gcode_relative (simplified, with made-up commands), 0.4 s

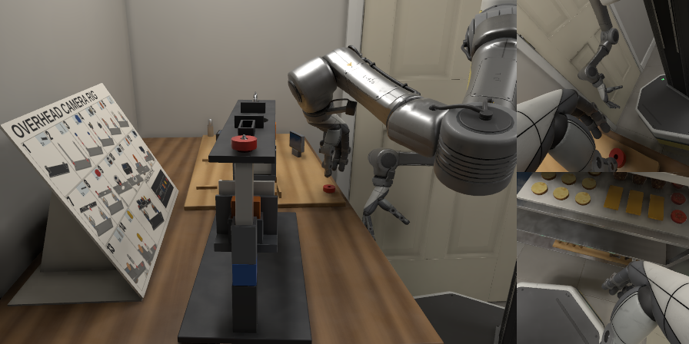R 300 -20 556, -62 1 -78, 73 36 -58, 104, tips 9 -10 133, 25 112 135, 7 113 135, -11 113 131. L 349 368 873, -1 1 -100, -1 100 1, 36, tips 14 -25 134, 26 -77 135, 7 -77 135, -11 -43 71. Base. Camera 7 1220 1177, 51 -79 -33, -84 -54 0

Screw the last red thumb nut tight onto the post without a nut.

T2 G91 G1 X3.4 Y1.4 Z-25.5 A-0.2 B-0.4 C0.4 S43.9
T2 M100 (thumb) -1.3 4.6 -0.1
T2 M100 (index) 0.0 -4.1 0.0
T2 M100 (middle) 0.0 -3.3 -0.6
